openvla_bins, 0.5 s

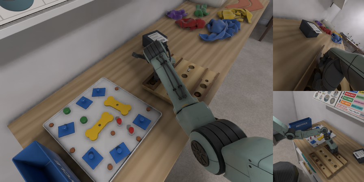R 127 -83 766, 3 62 78, 56 -66 50, 11, tips 22 34 129, 23 78 131, 8 52 89, -13 49 79. Base. Camera 573, -3 -63 -78

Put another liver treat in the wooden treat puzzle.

119 124 88 127 111 107 26 128 128 128 128 128 128 128 128 128 128 128 128 128 128 128
